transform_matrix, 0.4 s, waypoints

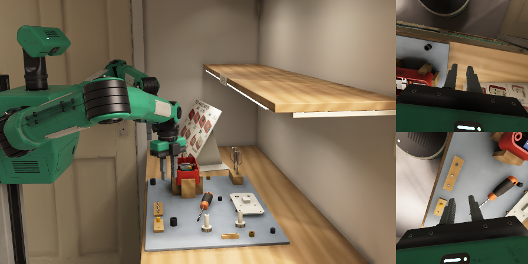R 506 -124 138, 1 1 -100, 76 65 1, 28. L 402 280 178, -1 0 -100, -9 100 0, 20. Base. Camera 595 -1499 577, 0 98 -21, 100 -1 -1
right matrix: -0.645 0.764 0.009 0.506 0.764 0.645 0.012 -0.124 0.004 0.014 -1.000 0.138; gripper: 0.028
left matrix: -0.996 -0.085 -0.007 0.402 -0.085 0.996 0.003 0.280 0.007 0.003 -1.000 0.178; gripper: 0.020
base: 0.000 0.000 0.000

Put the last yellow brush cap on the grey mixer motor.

right matrix: -0.744 0.668 -0.003 0.480 0.668 0.744 0.005 -0.206 0.005 0.002 -1.000 0.098
left matrix: -0.996 -0.085 -0.007 0.402 -0.085 0.996 0.004 0.279 0.006 0.005 -1.000 0.178
